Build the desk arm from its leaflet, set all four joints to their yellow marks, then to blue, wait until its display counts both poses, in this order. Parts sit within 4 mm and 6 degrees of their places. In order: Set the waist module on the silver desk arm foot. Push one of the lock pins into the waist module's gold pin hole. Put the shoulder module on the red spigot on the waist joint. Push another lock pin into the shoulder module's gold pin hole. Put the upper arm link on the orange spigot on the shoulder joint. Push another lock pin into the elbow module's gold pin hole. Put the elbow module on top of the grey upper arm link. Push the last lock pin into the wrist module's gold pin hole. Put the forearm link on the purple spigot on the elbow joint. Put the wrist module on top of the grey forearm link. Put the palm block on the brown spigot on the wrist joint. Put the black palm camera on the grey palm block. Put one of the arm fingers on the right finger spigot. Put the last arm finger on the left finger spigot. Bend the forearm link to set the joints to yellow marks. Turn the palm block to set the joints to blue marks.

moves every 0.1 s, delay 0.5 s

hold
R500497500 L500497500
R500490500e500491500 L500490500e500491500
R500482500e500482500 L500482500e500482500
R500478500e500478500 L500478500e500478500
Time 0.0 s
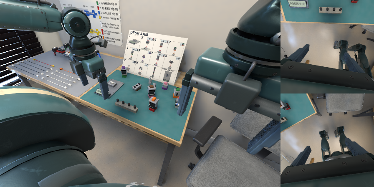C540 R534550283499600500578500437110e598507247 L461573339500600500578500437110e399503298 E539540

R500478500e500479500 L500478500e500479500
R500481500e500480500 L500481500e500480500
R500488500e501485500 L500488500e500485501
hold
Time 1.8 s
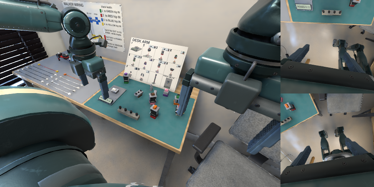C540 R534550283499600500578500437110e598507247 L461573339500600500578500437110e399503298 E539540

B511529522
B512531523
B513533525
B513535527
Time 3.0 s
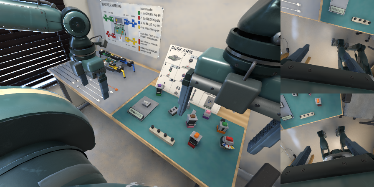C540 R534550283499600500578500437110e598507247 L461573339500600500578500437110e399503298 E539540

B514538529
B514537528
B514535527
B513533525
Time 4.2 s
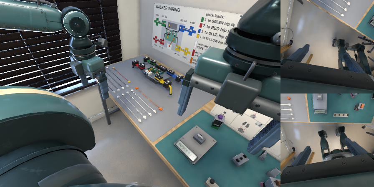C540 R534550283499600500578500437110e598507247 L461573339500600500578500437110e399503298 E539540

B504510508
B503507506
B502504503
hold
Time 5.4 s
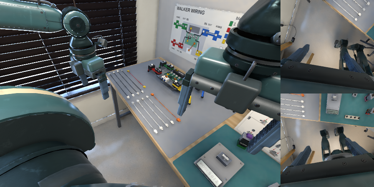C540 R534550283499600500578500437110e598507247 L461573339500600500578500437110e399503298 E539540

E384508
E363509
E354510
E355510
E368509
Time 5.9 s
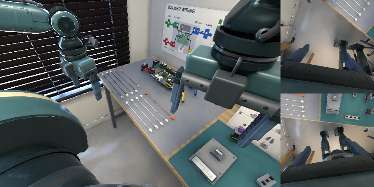C541 R529550286499600500583500444110e596507255 L451573335500600500583500444110e393503289 E534541

E392507
E424505
hold
hold
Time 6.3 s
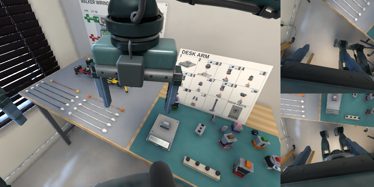C543 R494549292500600499600500495110e568506301 L402572293500600500600500496110e377502224 E503543

hold
hold
hold
hold
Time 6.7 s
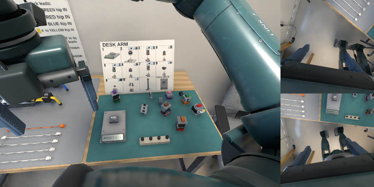C545 R464549281500600499589500545110e524506324 L383571237500600500589500545110e395502164 E474545

hold
Le498504499
Le494514496
Le491522495
Le490524495
Le490524497
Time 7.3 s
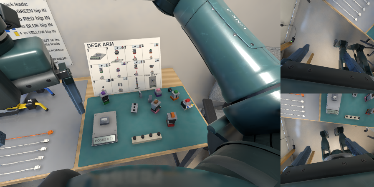C545 R461549278500600499586500550110e518506326 L383571230500600500586500551110e399502158 E470545

R503502503500503500460 L502503504501501501460e491521499
R511507509500510500460 L507509513503502502460e489518504
R521513518500519500460 L514516525506502504460e485517511
R531518526500527500464 L521523537509503505460
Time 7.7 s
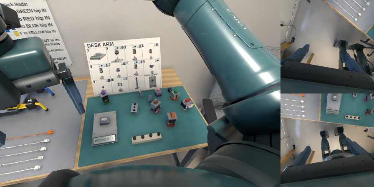C545 R461549278500600499586500550110e518506326 L383571230500600500586500551110e397507156 E470545

R536521530500532500500 L526528543511505506460
R538522532500534500500 L527529545513505507460
R539522533500535500500 L528529546514505506460
R539522533500534500500 L528529546513505506467
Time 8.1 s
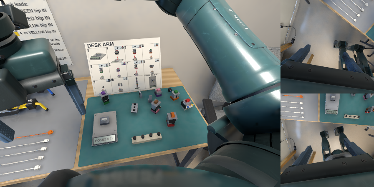C545 R463550280500600499590500544098e521506327 L384573232499600503587500549100e393516156 E470545

R539522533500534500500e556513500 L528530547513505506500
R539522532500535500500 L528529547514505505500
R540521532500535500500 L529529546514505505500e510552538
R540522532500534499500 L528528546513505505500
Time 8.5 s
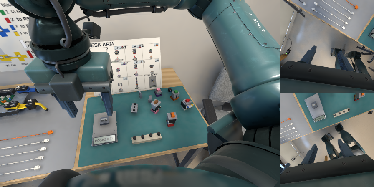C545 R478559292500600500600500499062e540510334 L395585250490598518590501544064e382533167 E470545

R539522533500535499500 L528528547513505505500
R539523533500535500500 L528529547514505505500
R539523532500534500500 L527528547514506505500
R539523532500534499500 L526528548514506504500
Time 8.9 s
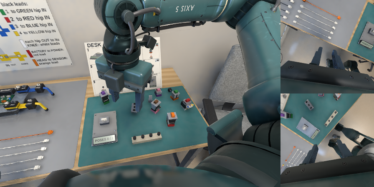C545 R495568307499600500586501449062e565517335 L407598270485591538593500537031e379563186 E470545

R539523533501535499500 L525527549514505504500
R539524532501534500500 L524526549513505504500
R539524531500534500500 L520522546512505503500e521517522
R538525531500535500500 L511515539510504502500e514509518
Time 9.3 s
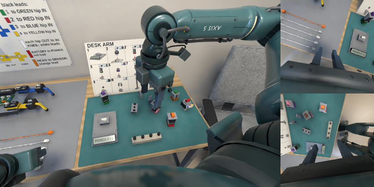C545 R512579321499600499548500412062e587526328 L420610291482580557595500530031e387584200 E470545

R537525531501534499500 L503508528507503502500
R537526531501534499500 L500504513
R536528530500534500500
R535531528500534500500
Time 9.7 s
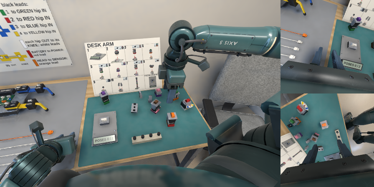C545 R529589335499600500497500400062e602534318 L431622312483566573597500523031e399596211 E470545

R530531524501531500500
R520529516501523500500
R510523509501515500500
R503512504
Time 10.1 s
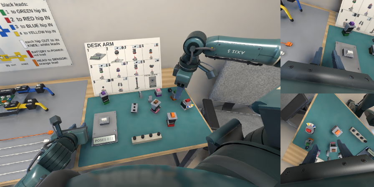C545 R545600349500600500446500416062e609538310 L435626325485557581598500518031e404599217 E470545

hold
hold
R507507502500502500500 L504501489493497498500
R513515504500505500500 L511500478485495496494
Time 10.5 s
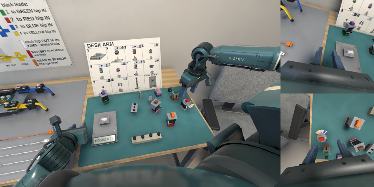C545 R558614359500600500415500448062e610539309 L435626324485557581598500518031e403599217 E470545

R510521502 L524497474477492494500
R504522501 L536494474469490492500
R501520501 L545490480466489490500
R501517501 L549488486466489488500e547497560
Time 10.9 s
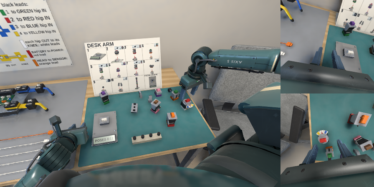C545 R559617360500600500412500453062e610540310 L435626324485557580598500518031e403599217 E470545

R500513500 L548488491468490488500e546492553
R500510500e496498505 L545489495471491488500e528478550
R500507500500500500460 L546489497472490486500e513466548
R499502500500500500460 L548490499471489484500e517467542
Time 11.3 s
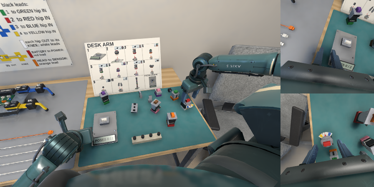C545 R562625361500600500410500457062e609540310 L444625315483581556595499530025e410601226 E470545

R500501499500500499460 L552494501470489482500e526472535
R500500500500500500460 L552500504471489480500e528476527
R500500500500500500490 L542507504476489482500e522482519
R500500500500500500490 L525516502483492486500e512491509
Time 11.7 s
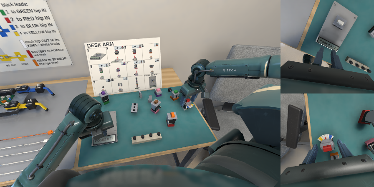C545 R563631361500600500410500457062e607541312 L464620310495599511590500544025e426596250 E470545

R500500500500500500490 L511517501491495491500e505497503
hold
hold
hold
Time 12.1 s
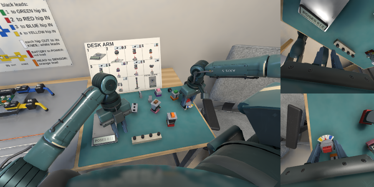C545 R562632361500600500410500457043e607541313 L486618311522592469581500559025e436584266 E470545

hold
hold
L505512503500499500500e503496504
L510523506e507492507
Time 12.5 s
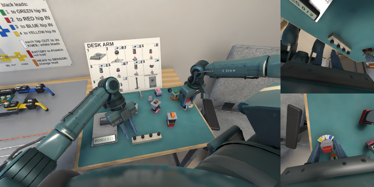C545 R562632361500600500410500457043e607541313 L493623311537582456576500565025e440581268 E470545

L507525505e507493506
L502521502500499500500e505498502
L500512500
hold
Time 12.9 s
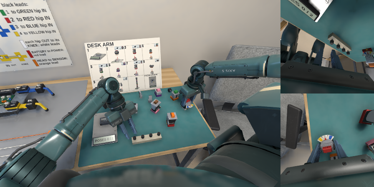C545 R562632361500600500410500457043e607541313 L493624312538582457576500565025e440581268 E470545

hold
L500500500500500500476
hold
hold
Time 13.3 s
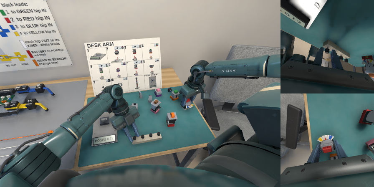C545 R562632361500600500410500457043e607541313 L496634313538582457575500566025e442579270 E470545

hold
hold
hold
R500486500500501500500 L500490500
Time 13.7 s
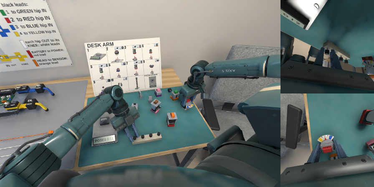C545 R562632361500600500410500457043e607541313 L496634313538582457575500566016e443579270 E470545

R499470500 L499479500501501501500
R496456499500502500500 L494473500507503505500
R493447498500503500500 L486472500513505510500e470486503
R486443496499504500500 L469479498519508515500e457484499
R476447494499504500500 L454489496524511518500e452488492
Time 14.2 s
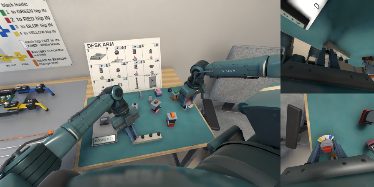C545 R563631361500600499410500457043e607541313 L496634313538582457575500566013e443579270 E470545

R461460491500503500500 L447499497528511519500e450492484
R449475489500503500500 L446505498529511518500e450492479
R444492488499503500500 L447509500529512516500
R442504487499503500500 L448510503530512515500e456502466
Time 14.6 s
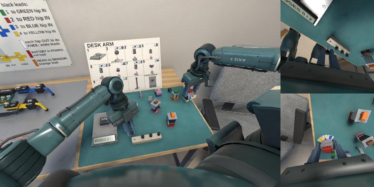C545 R560611361500600501408500460043e611539308 L491622313526591468579500562013e435576271 E470545

R441512486500503500500 L449511506531511514500
R442515487501504501500 L450511509532511512500
R443516488501504501500e455499528 L453510516533511510500
R442517488500503500500e452499526 L458508521532511509500
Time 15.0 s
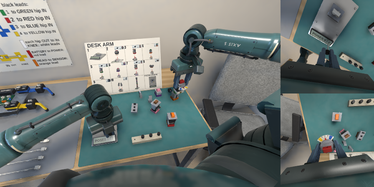C545 R543596357500600500406501465043e606536314 L468622312497600507588500547013e413571264 E470545

R443516487500503500500e449500522 L471504523526509507500
R442515487500503501500 L483501523519506505500
R442513488501503501500 L493499516510503503500
R441512487501503500500
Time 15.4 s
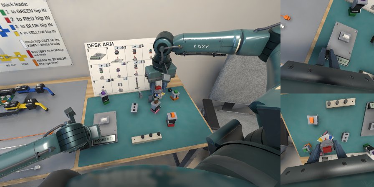C545 R517601350500600500405500470043e590535327 L446627315483583553595499531013e395572247 E470545

R441510487501503500500
R441508487500504501500
R445507488500503501500
R453508490501503501500
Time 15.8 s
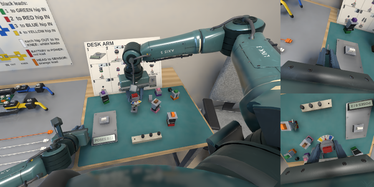C545 R492608344500600499403500474043e567534337 L435628324484558580598500519013e388574234 E470545

R471513494
R487518498 L500500500
R497513500
hold
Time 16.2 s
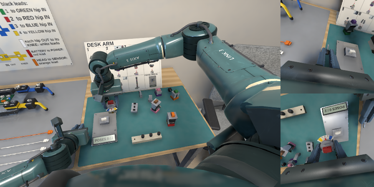C545 R466612338501600499402501480043e542538339 L435628325484557580598500519013e388575234 E470545

hold
hold
hold
R504501499
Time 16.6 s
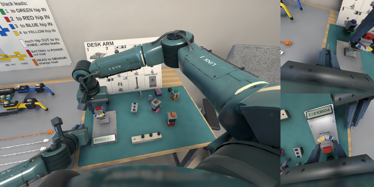C545 R455619335500600500402500482043e528543337 L435628325484557580598500519013e388575234 E470545

R507502497501499500500
R506506498502499500500e505498501
R504509499e501500500
R502508499
R501507500
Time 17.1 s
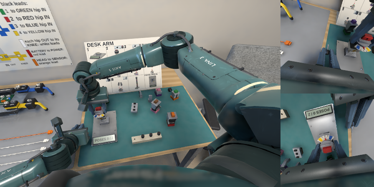C545 R455619335500600500402500482043e528543337 L435628325484557580598500519013e388575234 E470545

R500506500
R500505500 L500500500
R500503501
hold
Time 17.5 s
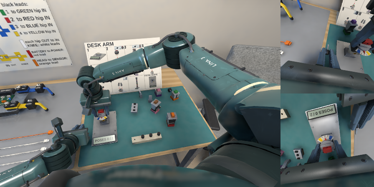C545 R458623334500600502402500481043e529544337 L435629325484557580598500519013e388575234 E470545

hold
R500504501 L503498488
R500508501 L508493477500501499500
R500510501 L519481474e496497495
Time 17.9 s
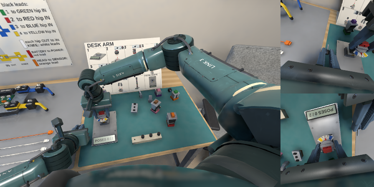C545 R458625334500600502402500481043e529545337 L435629325484557580598500519013e388575234 E470545

R501513500501499500500 L530473479500501500500
R501514500 L537482493499501500500
R501512500 L540496507499501500500
R501505500 L537516515e528518527
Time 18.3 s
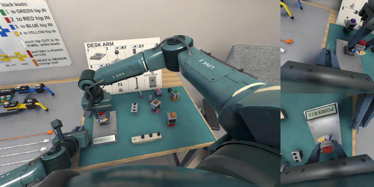C545 R457626334500600501402500481043e529546337 L436628321485558580598500519013e388575233 E470545

R501499500 L531530516500501500500e528518521
R501498500499500500500 L519527514
R500497500 L509516511500501499500
L503508506
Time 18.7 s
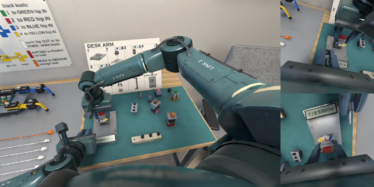C545 R457626335500600503402500481043e528546337 L449620315487558581599500517013e389576236 E470545

hold
L500500500
hold
R500499500
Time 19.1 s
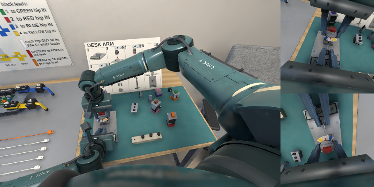C545 R458626334500600502402500481043e529546337 L461630321487558581599500516013e401584244 E470545

hold
hold
hold
R500500500
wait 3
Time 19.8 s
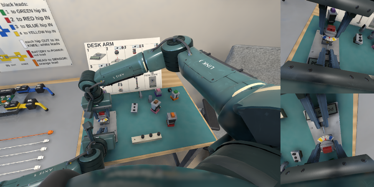C545 R457626334500600502402500481043e529546337 L461631322488558581599499515013e402584245 E470545

R500500500500500500515
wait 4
R500493500 L499503502
R501481499 L498507507
R502473500500499500500 L498507509
R504472500500496500496 L498505508
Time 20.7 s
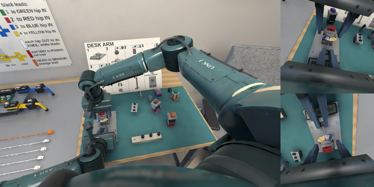C545 R457626334500600502402500481058e528546337 L461631322488558581599499515013e402584245 E470545

R516476500499489500500 L499503507
R535482500499480499500 L500501506
R549488501499473499500 L499500507
R555492501499470499500 L499499509
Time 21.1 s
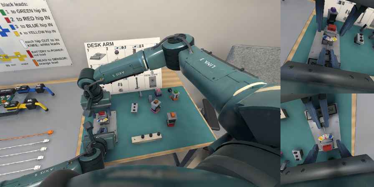C545 R458622334500600502402500480058e529544337 L460632324488558581599499516013e402585245 E470545

R558496501499469499500 L499499509
R559498501499469499500 L500499504500501500500
R559499501499468499500e559496487
R559501501499468499500e556496482 Le500498502
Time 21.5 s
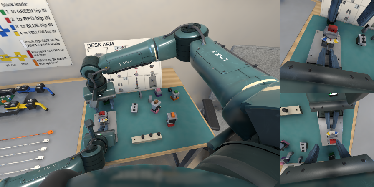C545 R466612335499600502407500464054e539538339 L460634327488558580599499515013e403585246 E470545

R559503500499469498500
R559504500500469498500
R558507500500469499500
R556510501499470499500
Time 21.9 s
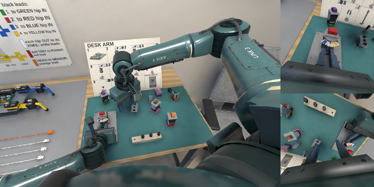C545 R490609335499600501433500426054e564536338 L459634329488558580599499516013e404584247 E470545

R546513501499475499500
R529516500500482499500
R513514500500490499500
R504506501
